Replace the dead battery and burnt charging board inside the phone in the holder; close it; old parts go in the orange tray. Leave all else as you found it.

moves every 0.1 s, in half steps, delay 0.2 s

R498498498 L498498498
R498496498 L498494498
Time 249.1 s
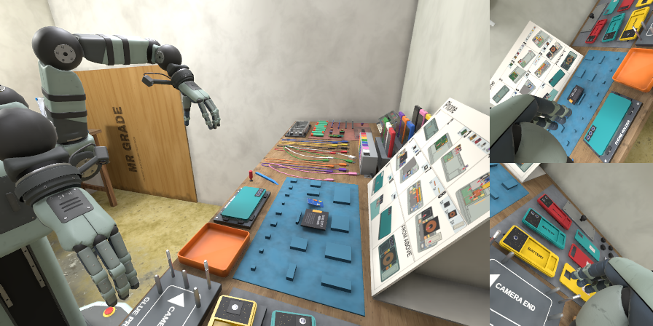C522 R450560314500600500581500441081t513490603i518589604m503590605r489590602e361499322 L466537421500600500419500558080t513510603i518411604m503411605r489410602e395485404

R496488501e502490500 L496486501e502490500
R496476501e502478500 L496476501e502476500
R496464499e502466500 L496464501e504464499
R498456498e502460502 L496454499e502460500
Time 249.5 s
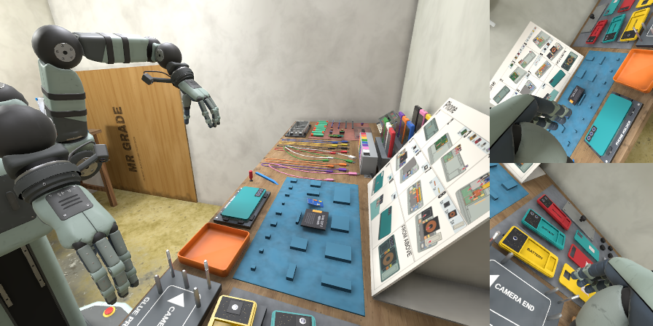C522 R450558315500600500581500441081t513490603i518589604m503590605r489590602e361497322 L466534421500600500419500558080t513510603i518411604m503411605r489410602e395483405

R498446498e501458504 L498446498e501456504
R498446500e501458504 L498448498e499456504
R496450501e500458502 L496452501e501458504
R496458501e502460500 L496458501e502460500
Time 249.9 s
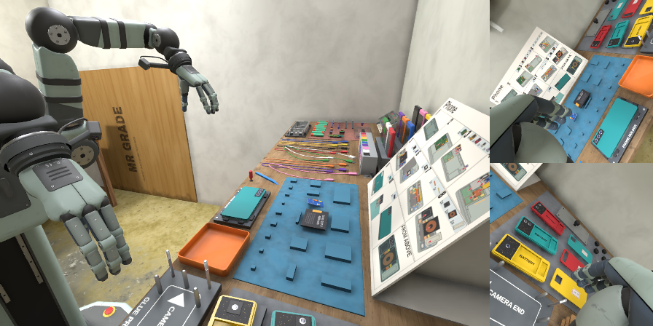C522 R450547314500600500581500442081t513490603i518589604m503590605r489590602e360488322 L466524421500600500419500558080t513510603i518411604m503411605r489410602e394474405

R498458498e502460500 L498458500e504460499
R498458498e504460499 L498456498e504458499
R498456498e502458500 L498454498e502458500
R496458501e502460500 L496458499e502458500
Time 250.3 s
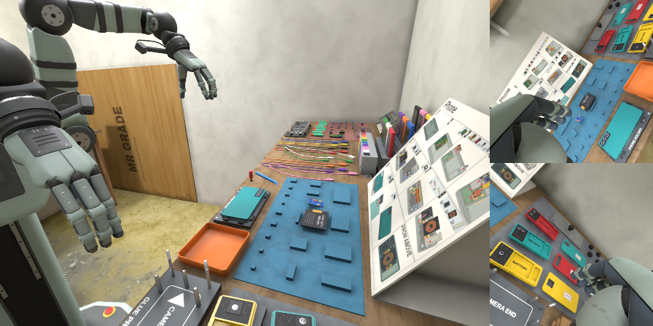C522 R450538314500600500581500441081t513490603i518589604m503590605r489590602e360479322 L467515421500600500419500558080t513510603i518411604m503411605r489410602e395465405

R496458501e502460500 L496458501e502458500
R496456499e502460500 L496456501e504458499
R498456498e502460500 L498456498e504458499
R498456498e502460502 L498456498e502458500
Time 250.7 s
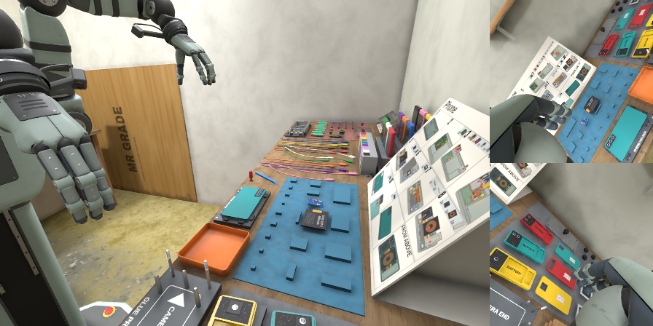C522 R450529315500600500581500441081t513490603i518589604m503590605r489590602e360470322 L466506421500600500419500558080t513510603i518411604m503411605r489410602e394455405

R498456500e502460502 L498454498e502458500
R496456501e502460500 L496456501e502458500
R496456501e502460500 L496456501e502458500
R496458499e502460500 L496456499e502458500
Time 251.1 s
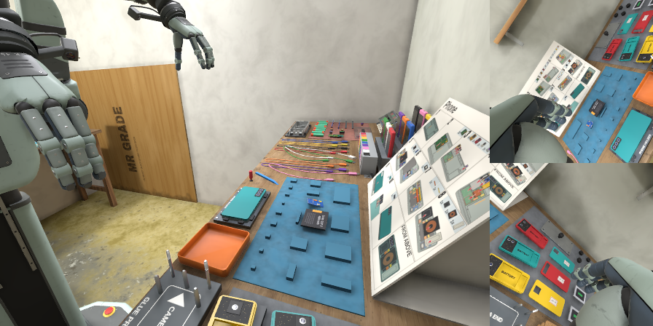C522 R450520315500600500581500441081t513490603i518589604m503590605r489590602e360461322 L467497421500600500419500558080t513510603i518411604m503411605r489410602e395446405

R496464499e504460499 L496462499e505460497
R496472499e505466497 L498474498e507464494
R498484498e505480497 L498486498e505478497
Le504494499
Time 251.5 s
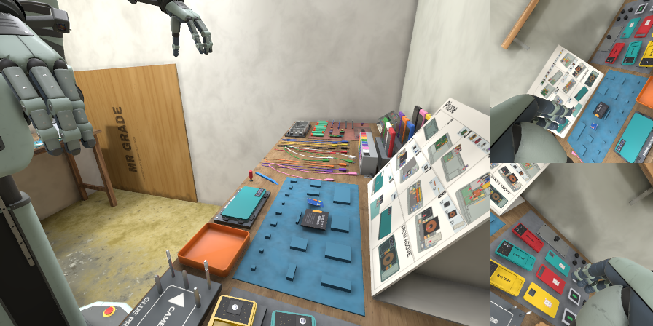C522 R450512315500600500581500441081t513490603i518589604m503590605r489590602e361452322 L466489421500600500419500558080t513510603i518411604m503411605r489410602e395438405

hold
L496496501
hold
hold
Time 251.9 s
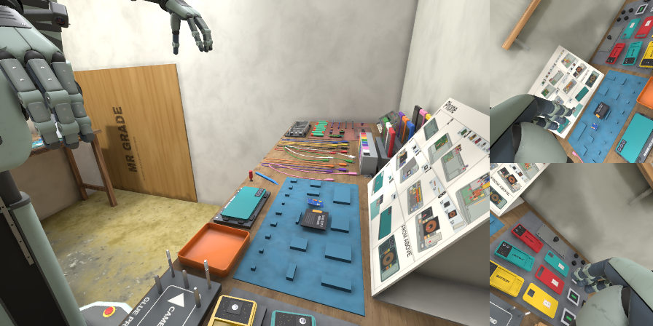C522 R450512314500600500581501441081t513490603i518589604m503590605r489590602e361451322 L467489421500600500419500558080t513510603i518411604m503411605r489410602e395437404

B501502502
B506509507
B512520515
B519531523
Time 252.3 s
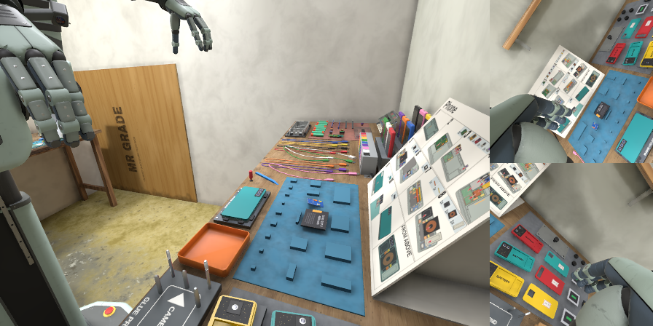C522 R451512315500600500582500442081t513490603i518589604m503590605r489590602e363451322 L467488422500600501418500558080t513510603i518411604m503411605r489410602e396437406

B524541530
B528548535
B531554540
B532556542
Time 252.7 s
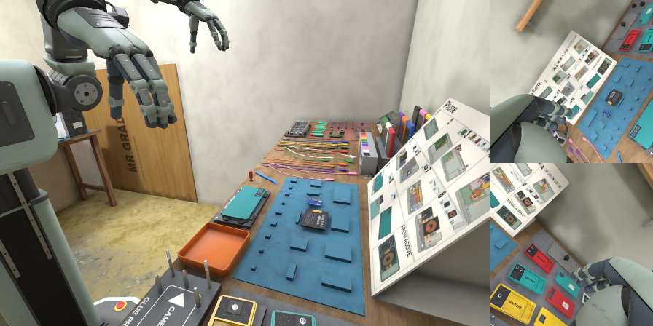C522 R474512333500600500586501449081t513490603i518589604m503590605r489590602e385452333 L481489441500600501414500551080t513510603i518411604m503411605r489410602e412437419

B533557543
B532556542
B530552539
B527547535
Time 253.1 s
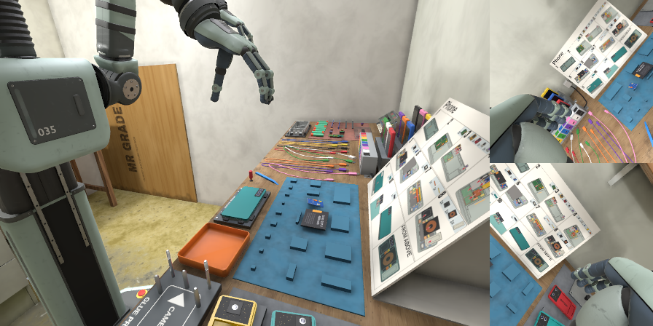C522 R504512364499600500592501460081t513490603i518589604m503590605r489590602e415451352 L498489472500600500408500540080t513510603i518411604m503411605r489410602e431437440

B523539530
B518530523
B512520515
B506510507
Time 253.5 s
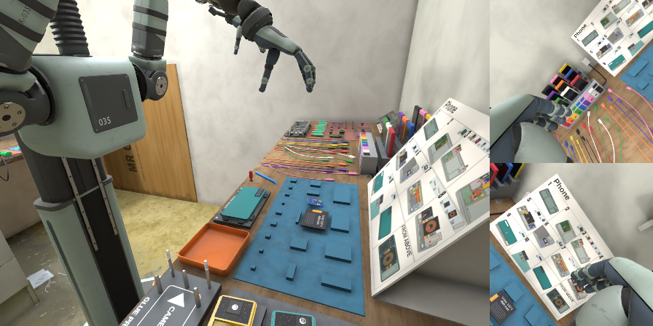C522 R524512389499600500595501469081t513490603i518589604m503590605r489590602e436451367 L508489495500600500405500531080t513510603i518411604m503411605r489410602e443437457

hold
hold
hold
hold
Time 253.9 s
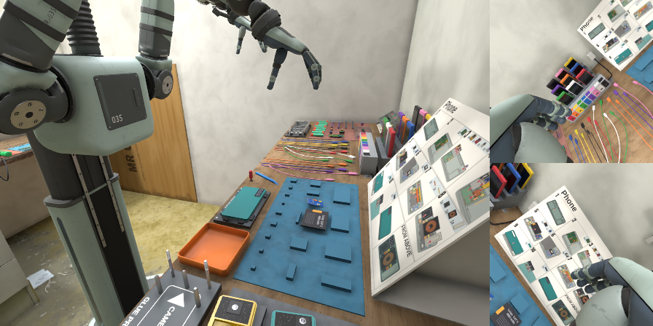C522 R525512391500600500595500470081t513490603i518589604m503590605r489590602e438451370 L508488497500600501405500530080t513510603i518411604m503411605r489410602e445437459

hold
hold
hold
hold
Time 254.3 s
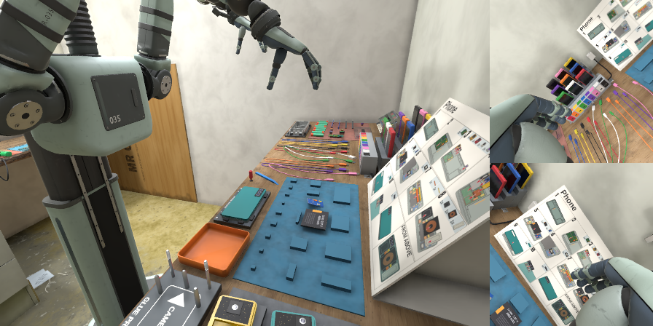C522 R526512392499600500595501470081t513490603i518589604m503590605r489590602e439451371 L509489498500600500405500530080t513510603i518411604m503411605r489410602e445437460

hold
hold
hold
Lr500504501
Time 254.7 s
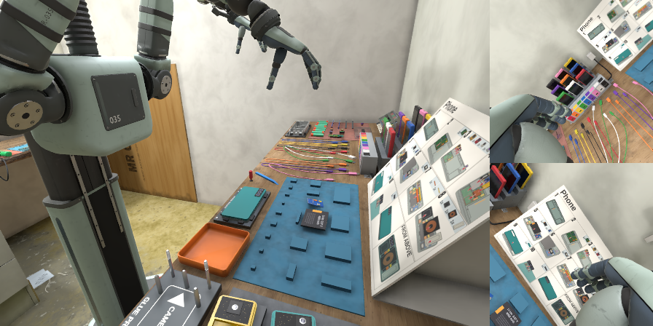C522 R526512391500600500595500470081t513490603i518589604m503590605r489590602e439451370 L508488497500600500405500530080t513510603i518411604m503411605r489410602e445437460

Li501500500m501500500r500524499
Li502500500r501550481
Lm502500500r502549460
Lr502528457
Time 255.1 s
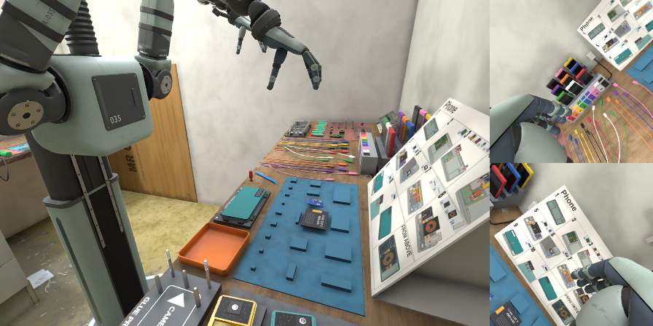C522 R526512392499600500595501470081t513490603i518589604m503590605r489590602e439451370 L508489498500600500405500530080t513510603i519411604m504411605r489439599e445437460

hold
hold
Lr500499497
hold
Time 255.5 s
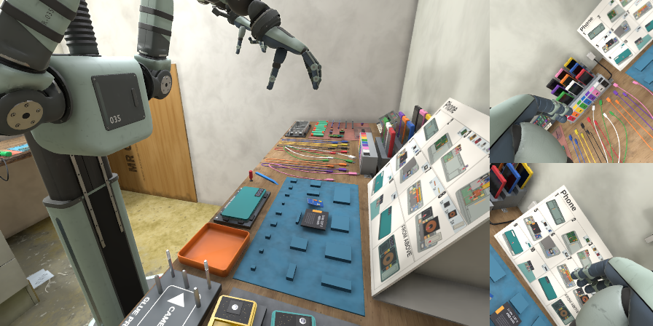C522 R526512392500600500595500470081t513490603i518589604m503590605r489590602e439451370 L508489498500600500405500530080t513511603i520411604m505411605r491467557e445437460

Ri499500500m500489500r500496501
Ri497500500m500467492r500476499
Ri496500500m501453473r501450481
Ri496500500m502462461r502451459
Rm502481467r503473456
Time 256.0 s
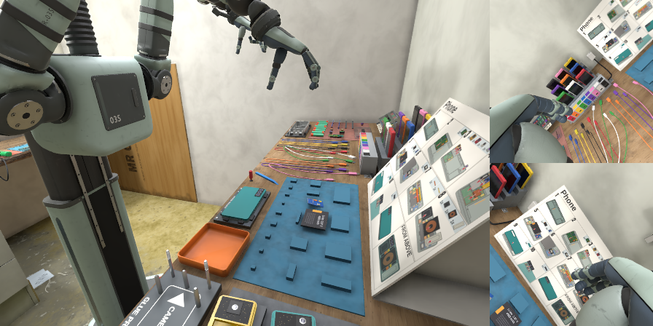C522 R526512392500600500595500470075t513490603i516589604m503565601r489573603e439451370 L508489498500600500405500530080t513511603i520411604m506411605r491466556e445437460

Rm501495483
Rr500499492
Rr500500498
hold
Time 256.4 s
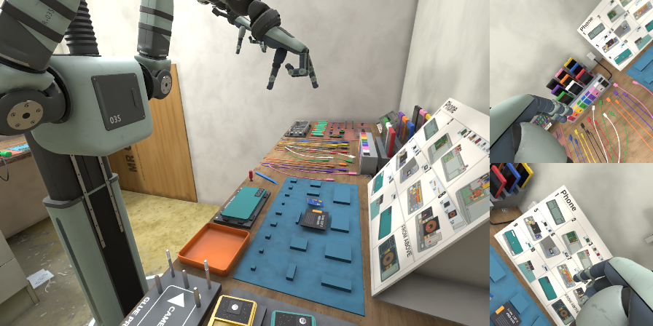C522 R526512392500600500595500470061t513490603i513589604m505537563r492534557e439451370 L508489498500600500405500530080t513511603i520411604m506411605r491466556e445437460

Le487496507
Le476492512
R493502495500498500500t500503501i500493502 L505498503
R483514489500490500500t500506501i500490498 L526496515e509502531
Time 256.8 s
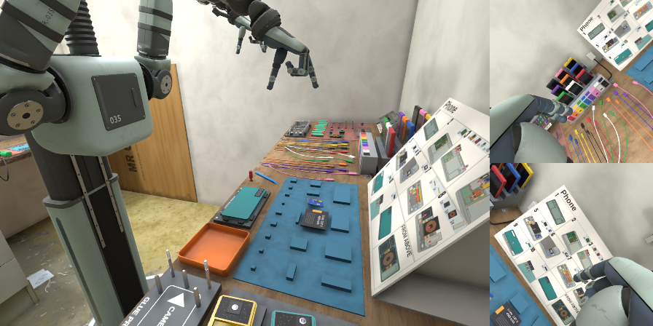C522 R526512392499600500595501470061t513489603i513589604m505536563r492534556e439451370 L508489498500600500405500530080t513511603i520411604m506411605r491466556e442436461

R473528482500482500500t500508500i500488493 L540504513e527508529
R463542474500472500500t500509495i500490488 L534526488e536512496
R456552467500466500500t500510490i500491489 L517548457
R450556460502464500500t500510488i500497494 L498560431
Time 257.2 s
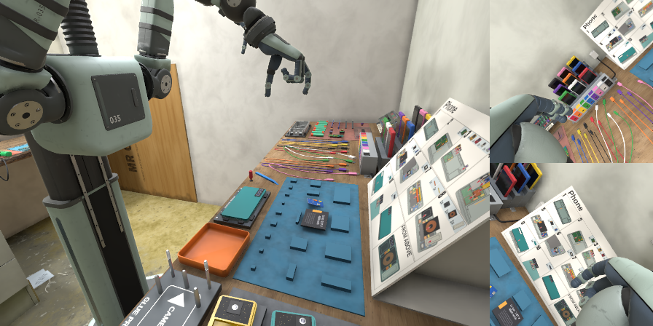C522 R521518389499600500598500482044t513499603i513574598m505536563r492534556e437449361 L515491499499600500405500530080t513511603i520411604m506411605r491466556e447437464

R451550464502468500500t500508493i500499500 L493562424
R460538476500474500500t500510500i501491498m500500498r500500498 L503552434
R470530484500480500500t499500499i500498499m500500499r500500499 L519542447
R475528489500482500500t500501498i500501500 L526538451
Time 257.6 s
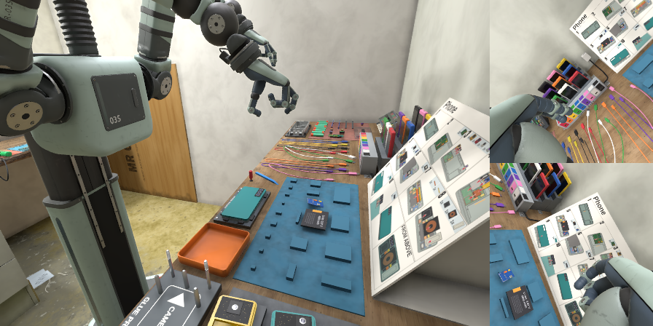C522 R512528381500600500600500505029t513510594i513567593m505537562r492534555e433449347 L516503484500600501405500530080t513511603i520411604m506411605r491466556e450440450

R476528487500482500500t500499496i500504500m500500501r500500501 L525536449
R475528481500482500500i500501500 L522536446
R473526480500482500500t500500499 L520534444
R471526482500482500500 L519534447
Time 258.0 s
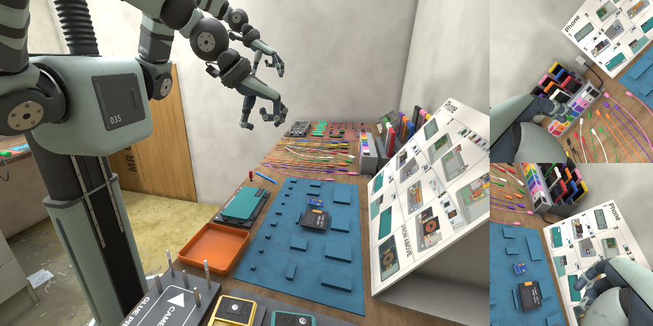C522 R507534379500600500598500519028t513511591i513568592m505536562r492534555e432450339 L522512474500600501405500530080t513511603i520411604m506411605r491466556e453443442

R474526483500482500500 L517534451e508514473
R474528485500482500500 L514536452e499504486
R474528483500482500500 L510534453e492498494
R474526483500482500500 L508534453e491498498
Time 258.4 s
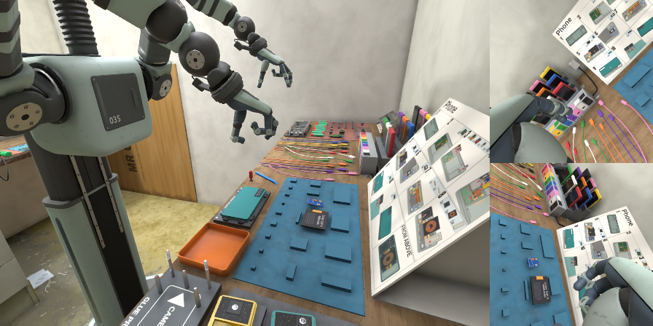C522 R502540375500600500595500532028t513511591i513568592m505537562r492534556e430453332 L526519463500600501405500530080t513511603i520411604m506411605r491466556e454446437

R471530480500480500500 L506540447500500500500t500499500m500501500e494498499
R462542476500474500500 L505554433e497502497
R454552469500468500500 L499566422500502500500e503504495
R451556466500464500500 L491570418e507506496
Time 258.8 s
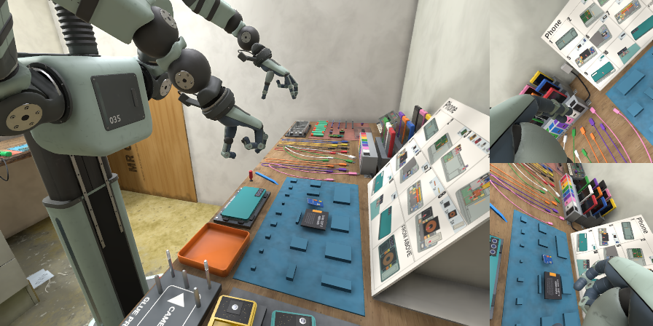C522 R496547371500600500589500546028t513511591i513568592m505537563r492534556e429457324 L528529451500600500405500530080t513510603i520411604m505411605r491466556e453445436

R449556466500464502500 L484570422500504498500e512506499
R450556468500464500500 L474572424e517508502
R450556470500464500500 L467572429498504500500e521510503
R452554470500464500500 L462572431500504500500e527514502
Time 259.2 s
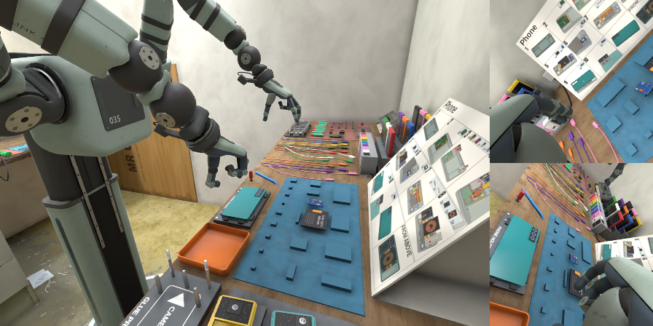C522 R486559364500600500574500567028t513511591i513568592m505537563r492534556e426465313 L525544434500600501405500532080t513510603i520411604m505411605r491466556e454446436

R456550471498468500500 L456572434500504500500e533518499
R466538477498474500500 L448570436500504500500e536522496
R476524487500482500500 L444566443500504500500e537526493
R488510494 L447554455e533526492
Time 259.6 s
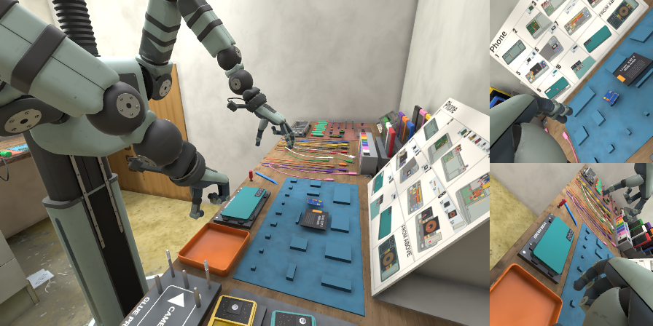C522 R477570357500600500556500583028t513511591i513568592m505537563r492534556e424472306 L516560420500600501406499535080t513510603i520411604m505411605r491466556e460450436

L450544462498502500500e529526491
L451538466498502500500e526528490
L453536466e526530486
L454534461e527534484
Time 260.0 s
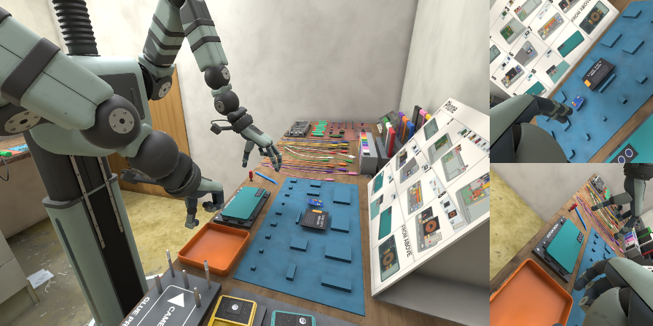C522 R475571356500600500554499584028t513511591i513568592m505537563r492534556e423473306 L506570410500600500407500537080t513510603i520411604m505411605r491466556e466455434

L456530459e524536480
L456528459e524540478
L462524468500502500500e520536479
L478512483e512522489
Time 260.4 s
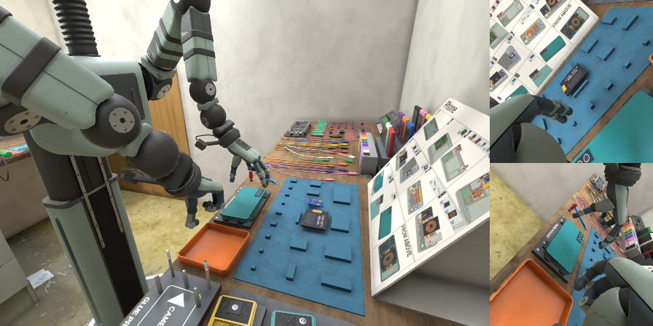C522 R475571356500600500554500584028t513511591i513568592m505537563r492534556e423473306 L497577401500600500407500537080t513510603i520411604m505411605r491466556e471462430

Le503508497
L499500504
hold
hold
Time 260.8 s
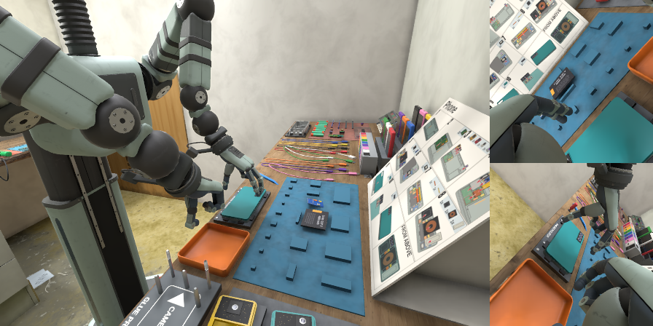C522 R476571356500600500554500584028t513511591i513568592m505537563r492534556e423473306 L494579399500600500408500538080t513510603i520411604m505411605r491466556e472465428

hold
R497498505 L499498504
hold
hold
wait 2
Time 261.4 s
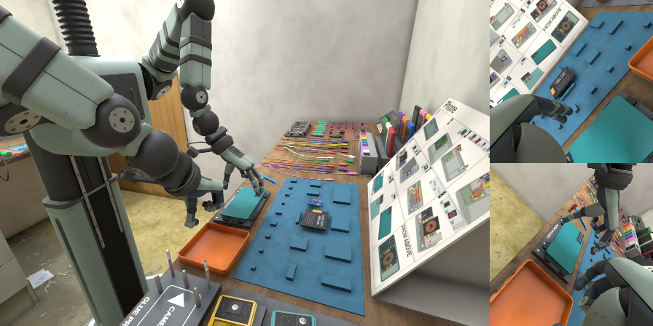C522 R475571357500600500554500584028t513511591i513568592m505537563r492534556e423473306 L494578399500600500408500538080t513510603i520411604m505411605r491466556e472465428

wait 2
Le510506508
Le533518529
L498498500e554532549
Le562544558
Le558552556
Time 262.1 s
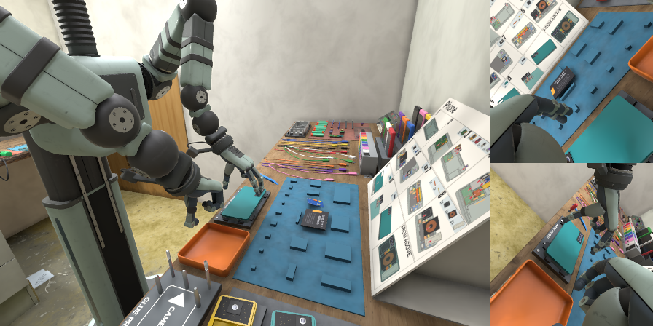C522 R475571357500600500554500584028t513511591i513568592m505537563r492534556e423473306 L494578399500600500408500538080t513510603i520411604m505411605r491466556e478468434

L498498502e550558550
L498498502500500498500e546562549
L500498502e541564546
L500498502e526546531
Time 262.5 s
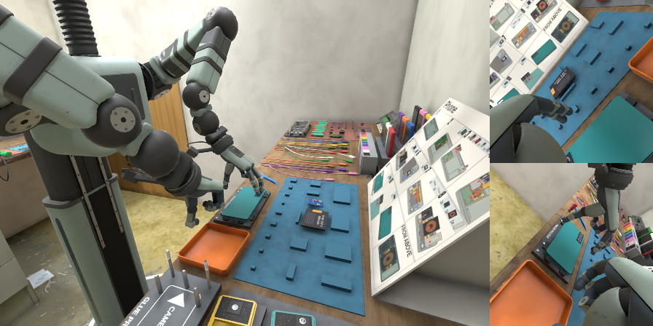C522 R475571357500600500554500584028t513511591i513568592m505537563r492534556e423473306 L494578399499600501408499538080t513510603i520411604m505411605r491466556e489479445

hold
hold
hold
hold
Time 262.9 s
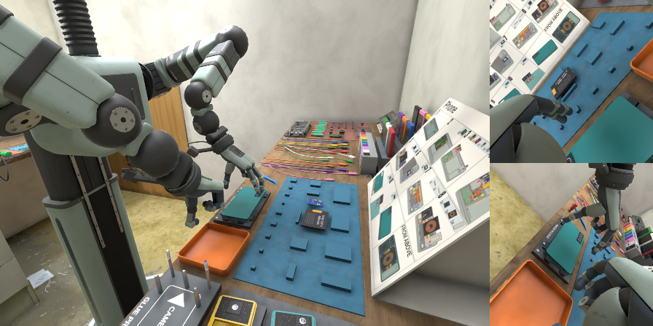C522 R475571357500600500554500584028t513511591i513568592m505537563r492534556e423473306 L494578399500600501408500538080t513510603i520411604m505411605r491466556e492485449

hold
hold
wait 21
L498516498
L499532496498500500500
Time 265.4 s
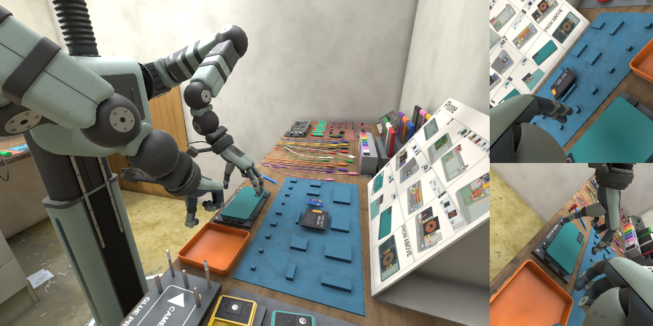C522 R475571357500600500554500584028t513511591i513568592m505537563r492534556e423473306 L494578399500600501408500538080t513510603i520411604m505411605r491466556e492484448

L499544496
L499546496
L498540498
L498528498
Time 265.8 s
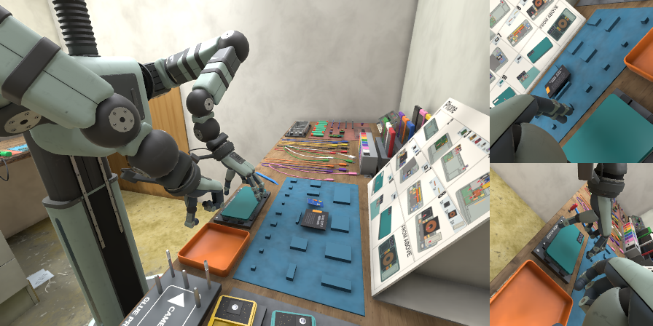C522 R475571357500600500554500584028t513511591i513568592m505537563r492534556e423473306 L494586398500600500408500538080t513510603i520411604m505411605r491466556e494491446

L498514500
hold
hold
Lt500494501i500504501m500502500
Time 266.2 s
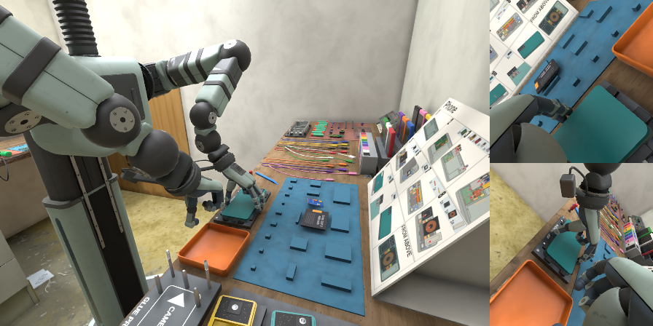C522 R475571357500600500554500584028t513511591i513568592m505537563r492534556e423473306 L494591398500600500408500538080t513510603i520411604m505411605r491466556e494494445

Lt500491501i500508501m500505500
Lt500492501m500508500
Lt500498500i500505500m500510500
Lt500497501i501500500m500501500
L498500502t500484501i500505501m500507500r500500498
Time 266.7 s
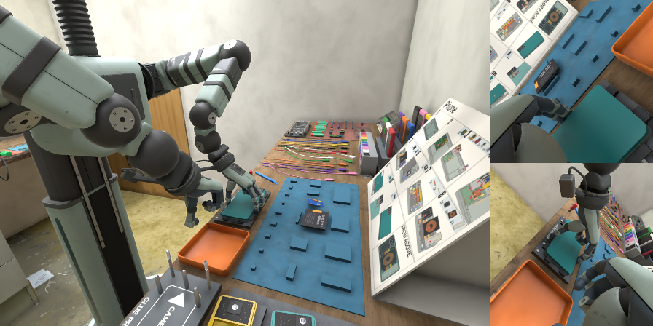C522 R475571357500600500554500584028t513511591i513568592m505537563r492534556e423473306 L494591398500600500408500539075t513505604i520419605m505415605r491466556e494494445

Lt501470500i499511501m500512500
Lt502463497i499516501m500518500r500500497
hold
Lt501465497m499520499r500500498
L500498502r500500498
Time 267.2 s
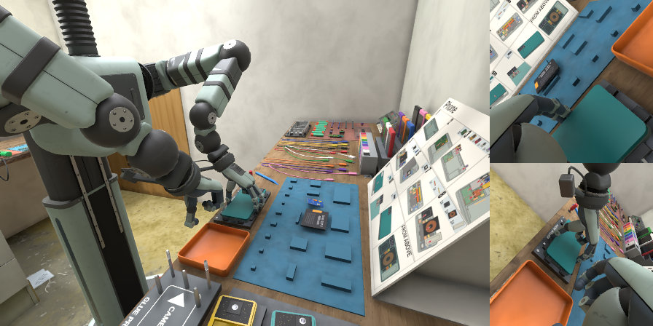C522 R475571357500600500554500584028t513511591i513568592m505537563r492534556e423473306 L494591398500600500408500538072t513502604i520419605m506414605r491466553e494494445

L500494502r500500498
L500490502
L500484502r500499498
L500482502t502465497i499517501m500513500r500499498
L498486502e502496510
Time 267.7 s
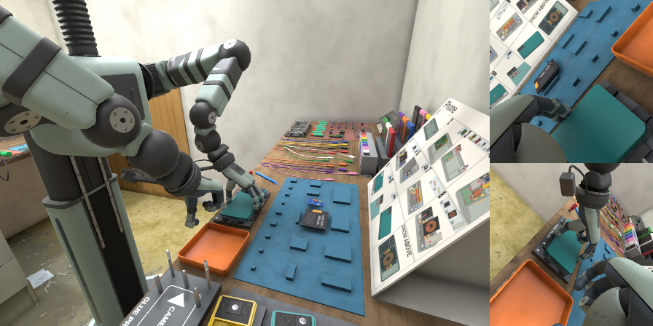C522 R475571357500600500554500584028t513511591i513568592m505537563r492534556e423473306 L494590398500600500408500539069t513501604i520419605m505419605r491466550e494493445

L498486502i498519501m500509500r500499498
L498480502
L497476503t503469498m500508500
L497482503t503472498m501507500
